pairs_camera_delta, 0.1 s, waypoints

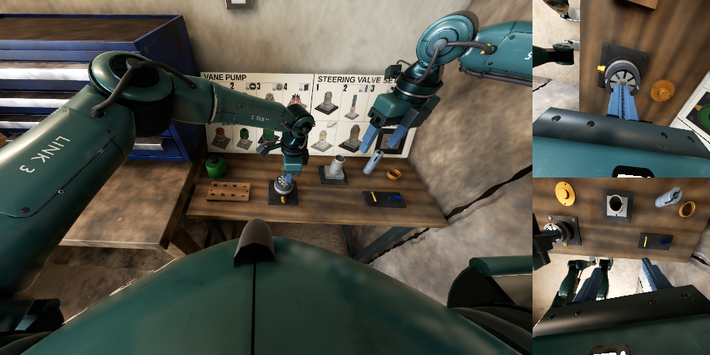R 276 -81 435, -1 64 77, 97 -19 17, 70. L 72 1 573, 0 63 77, 4 -77 63, 2. Base. Head -3 51. Camera 530, 0 -63 -78

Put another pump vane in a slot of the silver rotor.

R: position x=+0 y=+0 z=+0 | L: position x=+0 y=+0 z=+0 rotation rx=+0.1 ry=+0.1 rz=-0.1 grip=-2 | base forward=+0 left=+0 turn_left=+0.0 | head pan=-0.1 tilt=-0.3
